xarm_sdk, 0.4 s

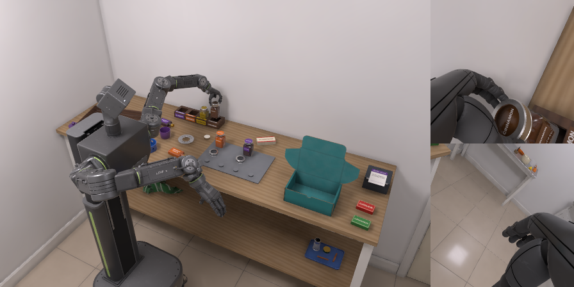R 575 -64 312, 0 0 -100, 100 0 0, 81, tips 13 -10 103, 18 89 104, 3 90 105, -11 90 102, -24 88 86. L 64 841 163, 0 0 -100, -47 -88 0, 47, tips 13 -8 105, 20 -67 105, 5 -67 105, -9 -36 47, -18 -35 42. Base. Camera 1110 -931 1348, -41 69 -59, 87 50 -2
right.set_servo_cartesian([575.3, -64.4, 311.6, -179.9, 0.1, 90.0])
right.set_gripper_position(850)
right.move_thumb(12.6, -10.4, 103.3)
right.move_index(17.7, 89.0, 104.3)
right.move_middle(3.3, 89.6, 105.3)
right.move_ring(-10.5, 89.9, 102.2)
right.move_little(-23.7, 87.8, 85.8)
left.set_servo_cartesian([64.1, 841.5, 162.6, 179.9, -0.1, -28.2])
left.set_gripper_position(496)
left.move_thumb(13.2, -7.7, 104.5)
left.move_index(19.9, -67.5, 105.3)
left.move_middle(5.4, -67.2, 105.2)
left.move_ring(-8.8, -35.7, 46.7)
left.move_little(-18.5, -34.8, 42.5)
base.move(0.0, 0.0, 0.0)

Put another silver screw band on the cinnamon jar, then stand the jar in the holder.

right.set_servo_cartesian([575.3, -65.0, 311.5, -179.9, 0.2, 90.0])
left.set_servo_cartesian([64.2, 839.4, 156.9, 179.8, 0.0, -28.4])
left.set_gripper_position(338)
left.move_thumb(14.0, -23.7, 102.7)
left.move_index(19.0, -59.1, 104.5)
left.move_middle(5.3, -59.4, 103.3)
left.move_ring(-8.5, -35.5, 46.8)
left.move_little(-18.1, -34.8, 42.9)
